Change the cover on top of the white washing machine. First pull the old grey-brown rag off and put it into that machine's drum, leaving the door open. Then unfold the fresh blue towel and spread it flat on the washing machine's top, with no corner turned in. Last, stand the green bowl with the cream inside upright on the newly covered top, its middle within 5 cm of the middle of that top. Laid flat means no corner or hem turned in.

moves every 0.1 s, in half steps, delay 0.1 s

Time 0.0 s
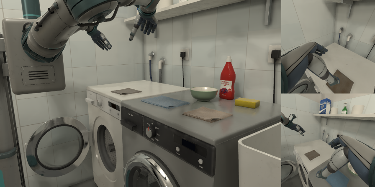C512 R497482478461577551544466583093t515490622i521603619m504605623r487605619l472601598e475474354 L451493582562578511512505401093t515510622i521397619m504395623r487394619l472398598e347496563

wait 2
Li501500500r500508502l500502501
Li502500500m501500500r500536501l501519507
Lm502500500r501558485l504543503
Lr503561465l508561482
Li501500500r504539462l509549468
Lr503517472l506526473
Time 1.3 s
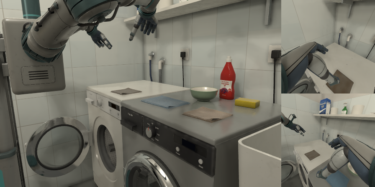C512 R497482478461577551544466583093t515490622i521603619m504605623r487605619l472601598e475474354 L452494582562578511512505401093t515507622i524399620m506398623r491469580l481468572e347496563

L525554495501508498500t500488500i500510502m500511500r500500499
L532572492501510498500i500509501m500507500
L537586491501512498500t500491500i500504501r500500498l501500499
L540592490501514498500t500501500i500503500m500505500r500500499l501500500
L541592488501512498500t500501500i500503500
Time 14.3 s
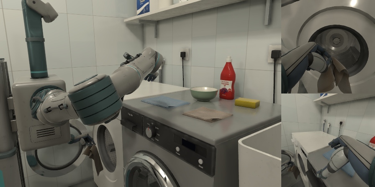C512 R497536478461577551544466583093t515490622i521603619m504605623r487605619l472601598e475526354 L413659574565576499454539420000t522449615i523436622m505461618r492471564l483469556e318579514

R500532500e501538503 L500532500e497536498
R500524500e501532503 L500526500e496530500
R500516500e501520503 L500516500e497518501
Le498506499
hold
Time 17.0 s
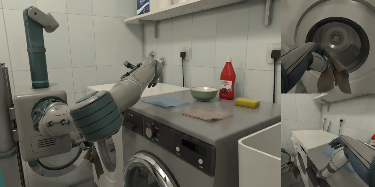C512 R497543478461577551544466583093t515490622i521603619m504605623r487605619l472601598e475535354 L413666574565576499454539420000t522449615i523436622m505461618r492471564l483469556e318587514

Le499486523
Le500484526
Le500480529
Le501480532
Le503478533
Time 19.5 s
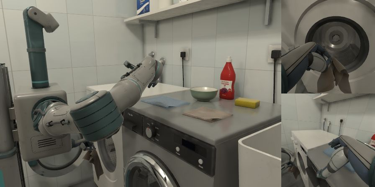C512 R497543478461577551544466583093t515490622i521603619m504605623r487605619l472601598e475535354 L413665574565576499454539420000t522449615i523436622m505461618r492471564l483469556e344560561

L507502504
L513506509503500499500
L527510517504500500500
L542516527508500503500e542516515
L557520537511500502500e550528515
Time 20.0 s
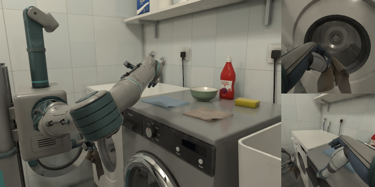C512 R497543478461577551544466583093t515490622i521603619m504605623r487605619l472601598e475535354 L416667576565576500454540421000t522449615i523436622m505461618r492471564l483469556e349561564

L567524543511500502500
L572526547511500502500
L574524548509498501500
L574522548
L573522549502500501500
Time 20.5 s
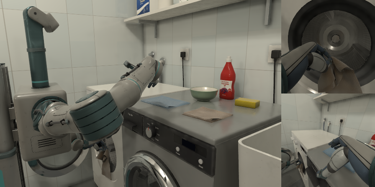C512 R497543478461577551544466583093t515490622i521603619m504605623r487605619l472601598e475535354 L434673588564576507453547425000t522449615i523436622m505461618r492471564l483469556e365569568

L573522549
L571520546e551530495
L562520540
L556520539
L557518537
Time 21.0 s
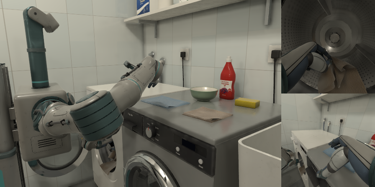C512 R497543478461577551544466583093t515490622i521603619m504605623r487605619l472601598e475535354 L453679601564576507453547425000t522449615i523436622m505461618r492471564l483469556e381577567

L554518535
L554518535
L554520535
L550518533
L542516527
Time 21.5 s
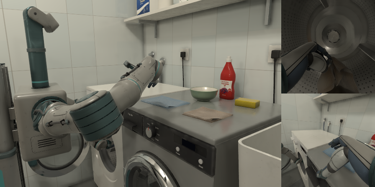C512 R497543478461577551544466583093t515490622i521603619m504605623r487605619l472601598e475535354 L469684611564576507452547425000t522449615i523436622m505461618r492471564l483469556e395587561

L532512521
L522508514
L511504509
hold
hold
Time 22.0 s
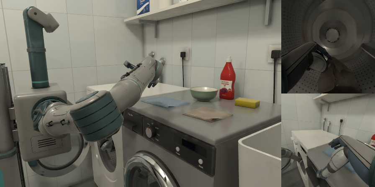C512 R497543478461577551544466583093t515490622i521603619m504605623r487605619l472601598e475535354 L477687616564577507452547425000t522449615i523436622m505461618r492471564l483469556e403597552

L500500500
hold
hold
hold
hold
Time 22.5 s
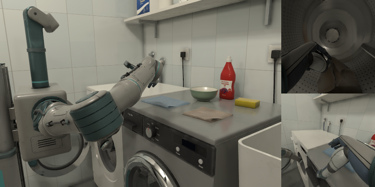C512 R497543478461577551544466583093t515490622i521603619m504605623r487605619l472601598e475535354 L477687616564577508453547425000t522449615i523436622m505461618r492471564l483469556e403597552

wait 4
Lt498485491m499507495r499500499l500500501
Lt496496498i500507498m500496500r499500503l500499504
Lt494514505i501499501m501479505r499500506l500499511
Lt493525507i501494501m501470505r499498511l500499512
Lt493528507i501493501m501472504r500498509
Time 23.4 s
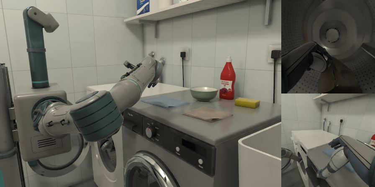C512 R497543478461577551544466583093t515490622i521603619m504605623r487605619l472601598e475535354 L477687616564577508453547425000t521450615i523436622m505457618r492471567l482469560e403597552

Lt495521503i500495500m501482500r500498506l500499506
Lt499507501m500494500l500499502
Lt500501500m500499500l500499502
Lt501498500m500502500
hold
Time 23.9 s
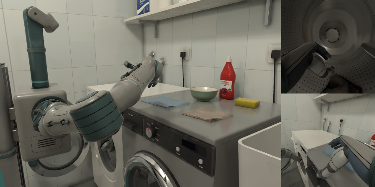C512 R497543478461577551544466583093t515490622i521603619m504605623r487605619l472601598e475535354 L477687616564577508453547425031t515476622i523430623m506429623r492468578l482468570e403597552

Lm500501500
Lt500499500
hold
L497500498
L488498492
L478494486
L464486472
L448482459
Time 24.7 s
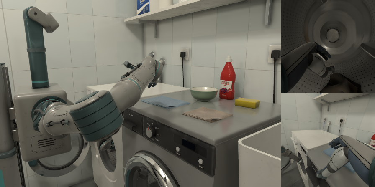C512 R497543478461577551544466583093t515490622i521603619m504605623r487605619l472601598e475535354 L473686614564577508453547425030t515475622i523430623m506430623r492468578l482468570e401593556

L434478450
L428476446
L424474444
L424474444
L420474446
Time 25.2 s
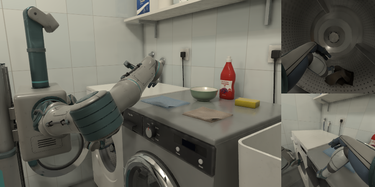C512 R497543478461576551544466583093t515490622i521603619m504605623r487605619l472601598e475535354 L455680600564577508453547425030t515475622i523430623m506430623r492468578l482468570e384579567

L421470449
L423468453
L423464453
L426460457498506499500
L426456459496510500500
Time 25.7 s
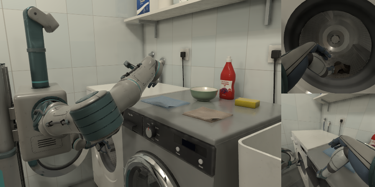C512 R497543478461576551544466583093t515490622i521603619m504605623r487605619l472601598e475535354 L434671586564577508453547425030t515475622i523430623m506430623r492468578l482468570e364569568

L431448463492516497500
L435444465492522497500
L443450470491522499500
Re500500500 L453456477491520499500e440458461
L469470485494516498500
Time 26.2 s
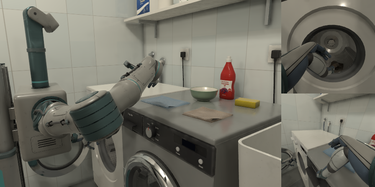C512 R497543478461576551544466583093t515490622i521603619m504605623r487605619l472601598e475535354 L417657576564576493442543431030t515475622i523430623m506430623r492468578l482468570e339556558

L481482493496510500500
L491492496
hold
hold
hold
hold
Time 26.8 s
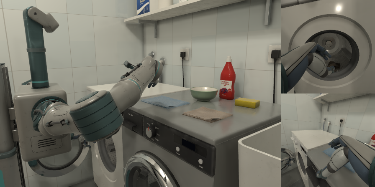C512 R497543478461577551544466583093t515490622i521603619m504605623r487605619l472601598e475535354 L413653574564576487438541434030t515475622i523430623m506430623r492468578l482468570e334552555

R500494500e500494500 L500494500e500494500
R500484500e500484500 L500484500e500484500
R500474500e500474500 L500474500e502474501
R500466500e500464500 L500466500e502466501
R500458500e500458500 L500458500e498460499
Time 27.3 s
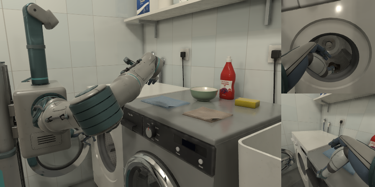C512 R497538478461577551544466583093t515490622i521603619m504605623r487605619l472601598e475532354 L413649574564576487438541434030t515475622i523430623m506430623r492468578l482468570e334548555

R500450500e500454500 L500450500e495454497
R500446500e499452502 L500446500e494450494
R500458500e500460500 L499456502e497460498
R500458500e500460500 L499460502e498460499
R500460500e500460500 L502460501e502460501
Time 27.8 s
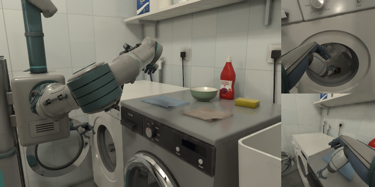C512 R497526478461577551544466583093t515490622i521603619m504605623r487605619l472601598e475520355 L413636574564576487438541433030t515475622i523430623m506430623r492468578l482468570e333536554

R500460500e500460500 L501460498e500462500
R500458500e500458500 L500458500e498458499
R500460500e500460500 L500460500e502460501
R500462500e500462500 L500462500e503462502
R500464500e500462500 L500464500e502464501
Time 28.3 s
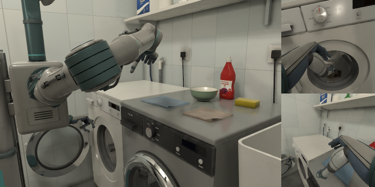C512 R497514478461577551544466583093t515490622i521603619m504605623r487605619l472601598e475509355 L413625574564576487438541434030t515475622i523430623m506430623r492468578l482468570e333525554

R500460500e500460500 L500460500e498462499
R500460500e500460500 L500460500e500460500
R500460500e500460500 L500458500e500460500
R500462500e500462500 L500462500e502462501
R500464500e500462500 L500464500e502464501
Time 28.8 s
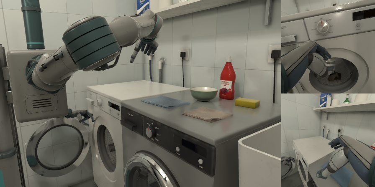C512 R497504478461577551544466583093t515490622i521603619m504605623r487605619l472601598e475498355 L413614574564576487438541434030t515475622i523430623m506430623r492468578l482468570e333514553

R500464500e500462500 L500464500e502464501
R500462500e500460500 L500462500e502462501
R500460500e500460500 L500460500e500460500
R500456500e500458500 L500456500e498458499
R500458500e500460500 L500460500e500460500
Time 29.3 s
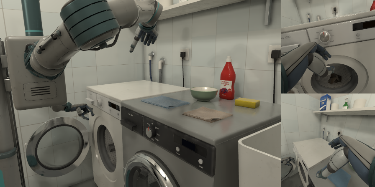C512 R497493478461577551544466583093t515490622i521603619m504605623r487605619l472601598e475487354 L413603574564576487438541434030t515475622i523430623m506430623r492468578l482468570e333504554

R500462500e500462500 L500462500e502462501
R500464500e500462500 L500464500e502462501
R500470500e501464498 L500468500e506466506
R500478500e501470498 L500478500e509474508
R500488500e500482500 L500488500e506486506
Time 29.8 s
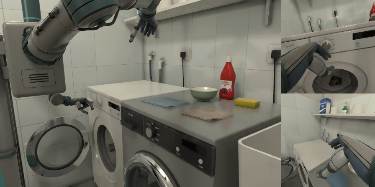C512 R497483478461577551544466583093t515490622i521603619m504605623r487605619l472601598e475477354 L413594574564576487438541434030t515475622i523430623m506430623r492468578l482468570e334493554

hold
hold
hold
hold
hold
hold
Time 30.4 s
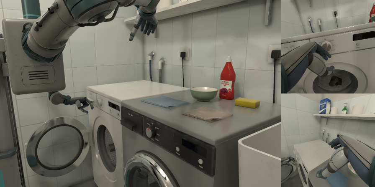C512 R497482478461577551544466583093t515490622i521603619m504605623r487605619l472601598e475474354 L413593574564576487438541434030t515475622i523430623m506430623r492468578l482468570e334491555

Ri501500500r500496501
Rm501500500r500473503l501488505
Ri502500500m502500500r501445490l504462505
Rr503438468l508441489
Rr504454457l509446470
Rr503479471l507469472
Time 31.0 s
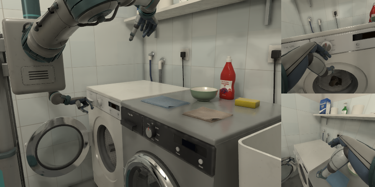C512 R497482478461577551544466583093t515490622i523603619m506605623r489544603l476553599e475474354 L413593574564576487438541434030t515475622i523430623m506430623r492468578l482468570e334491555

Rr501493484l504489480
Rr500499495
R501502503t500510500i500492503m500491500r500499496l502498494 L500496500500504500500t500497500i500503500m500503500
R507510507502500501500t500512500i500489503m500488500 L500486500502510501500
R514520511505500503500t500511500m500488500 L497472501503510502500t500498499i500499500m501500500
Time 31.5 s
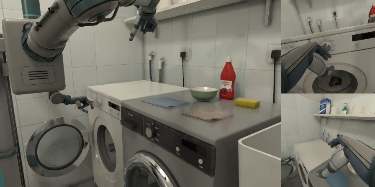C512 R497483478461576551544466583090t515495622i523599620m506601623r491532579l481532572e475474354 L413592574564576486436542435027t515474622i523431623m506431623r492468578l482468570e334491555

R515530514508500505500t500511500i500491502m500488500 L496456502502508504500t501490498i500503500m500504499r500501498l501500499
R515538517513500509500t500512500i500487501m500488500 L494442501t500498499i501500500m500501500r499500500l500500501
R513540520517502514500t500510500i500484501m500488500 L496432500499498502500t500491498i500505500m499505499r500501498l501500499
R513542520519504515500t500507500m500488500 L500424500497494501500t499504501i500501500m500499501r500500501l500500501e472448455
R512546522517506514500t500505500i500490500m501488500 L504422500497494501500e479446458
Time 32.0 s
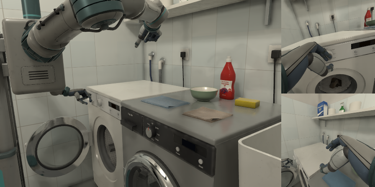C512 R500491483455566560547461579054t515512622i523580623m506582623r491531578l482532571e478477356 L412578574561578485433540437016t516466620i524434623m506435622r491469578l482468569e327482547

R513546525516510513500t500505500i500493500m501488500 L511424502499494502500i500499500e484450459
R510548528514512511500t500506500i500493500m500494500 L517424504502494501500e486456460
R509550527512516510500t500508500i500493500m500495500 L524426504503496499500r500500499e490464465
R506550528509520508500t500508500m500497500 L530434505503496499500
R506550528505522503500m500499500 L536442507502496501500
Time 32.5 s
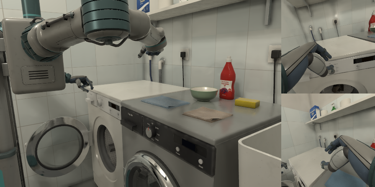C512 R503504491456552573560457567033t515521622i523568623m506568623r491531578l482532571e482484359 L416557575561578488436540434022t515471622i524434623m506433623r491469578l482468570e323469536

R503550528500524500500t500507498i500495499m500495499r500500498l501500499 L541450510
R502548530496528500500t500503500i501500500m500499500r500500499l501501500 L547456512
R502544530494528498500t500505499i500498500m500497499l501500500 L549462513503500499500e501514510
R503544528491526496500t500501500i500502500m500502500 L550468511503502499500
R504540524489526495500l500500501 L551474506501502498500
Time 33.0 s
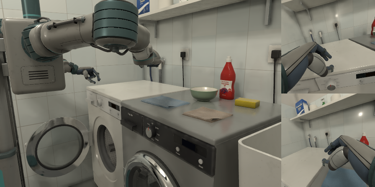C512 R505517499474554580574458552022t516528622i524565623m506565623r491531578l482532570e486488363 L428545578560579490437540434023t515471622i524434623m506433623r491469578l482468570e322469534

R503536521488526497500i500502500 L552476505499502497500
R500536519486526500500 L551480502499504497500
R501534517484524502500 L549484498499506497500e499570521
R502532516484522502500 L547484494500506496500e496572517
R502532516483522504500e519480548 L544486490499506497500e506564520
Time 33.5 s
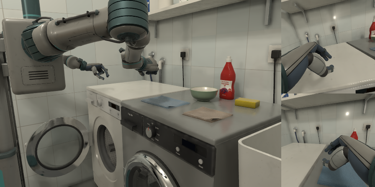C512 R506527505493564577584463539024t515528621i524567623m506567623r491531578l481532570e492483374 L443539578562578487435541436023t515471622i524434623m506433623r491469578l482468570e321483540

R503530514481522504500 L545488486499506497500e515550524
R501530513478520505500 L547490483498508499500e519536526
R500526512477518502500 L548492481498508499500
R500524512477518502500 L548494477497508501500
R499520509475518503500 L550494475498508503500
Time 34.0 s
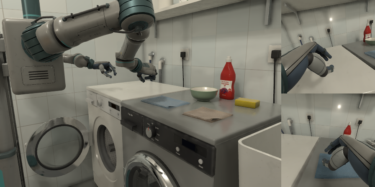C512 R507536508504577564592472528024t515528621i524567623m506567623r491531578l481532570e496476389 L455537574562576482431541440023t515471622i524434623m506433623r491469578l482468570e326495546

R499518509475518503500 L551494473498508506500
R497518508473518501500 L553494470500508507500
R496516509472520503500 L554496468499508509500
R496512509472522506500 L555496466498508511500
R496512509471524508500 L553496465499508513500
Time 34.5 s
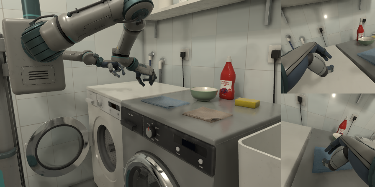C512 R507541509511590542597481517024t515528621i524567623m506567623r491531578l481532570e496467407 L470536566555580476424535445023t515471622i524434623m506433623r491469578l482468570e337497557

R498514511471524508500 L554496461501508517500
R500520512474522507500 L552500460500506519500
R501528513478520508500 L553500458500506519500
R504534512481520507500 L551498462501506520500
R507534512483518508500 L544498464501506520500
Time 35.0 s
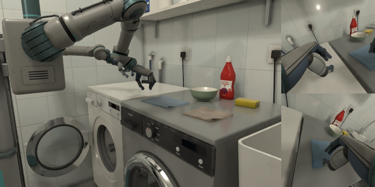C512 R506547512510598517600490499024t515528621i524567623m506567623r491531578l481532570e492464425 L484535555539588472416522450023t515471622i524434623m506433623r491469578l482468570e356494567

R505530510485516509500 L534498470500506519500
R503518509484518511500 L523500479499504516500
R500508507486516510500 L513500487500504512500
R500502504493508507500 L506498494
hold
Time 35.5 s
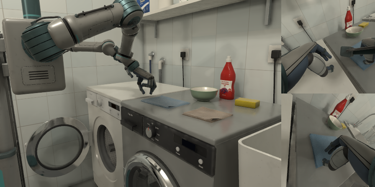C512 R507553514502600502599498485024t515528621i524567623m506567623r491531578l481532570e489468437 L491535549525592471412509454023t515471622i524434623m506433623r491469578l482468570e371490571

hold
hold
R501508506
R503520509
R506530513
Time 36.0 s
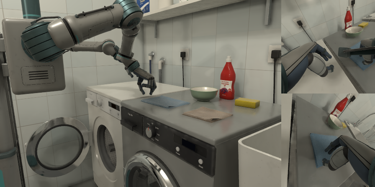C512 R507554514502600501599499485024t515528621i524567623m506567623r491531578l481532570e488469438 L491535549525592471412509454023t515471622i524434623m506433623r491469578l482468570e372490571

R509532513
R505532508
R501526503
R499520502
R500514500t500500501
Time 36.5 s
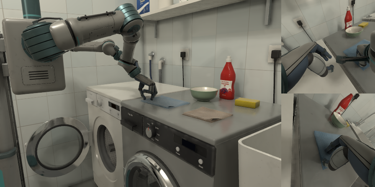C512 R508561516502600502599499485023t515529621i524567623m506567623r491531578l481532570e488474442 L491535549525592471412509454023t515471622i524434623m506433623r491469578l482468570e372490571

R501516498
Rt501501501i500497500m500499500
Rt501506499i500495499m500496499r500499497l501500497
Rt501507498i499494499r500499496l502499496
Rt501505499r500499496
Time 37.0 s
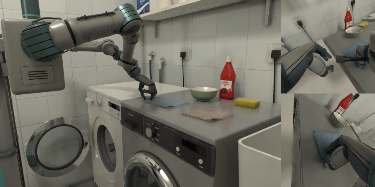C512 R508562516502600502599499485018t515532621i524564623m506565622r491531577l482532569e489475442 L490535549525592471412509454023t515471622i524434623m506433623r491469578l482468570e372490571

Rt501500501i500499500r500499496l502500496
R498506499t501506499i500496499m500497499r500499496l501500497
R498498499t502516494i499491497m499491497r500499496l501500497
R500496500t503522490i498487496m499488495r500499496l501500496
R500496500i498489497m499490496r500499496
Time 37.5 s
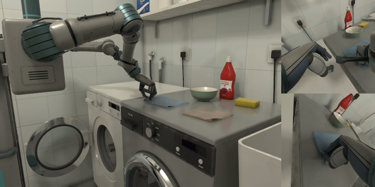C512 R509561516502600502599499485000t516543617i523557621m506558620r492529571l483531563e488475442 L491535549525592471412509454023t515471622i524434623m506433623r491469578l482468570e372490571

R498496499i499490497m500492497r500499496l501500496
Rt502516492i499488496m500491497r500499496l501500497
Rt502517492r500500496l500500497
Rt502518491i498488496m499490496
Rr500500497
Ri497487496m499489496r500500497
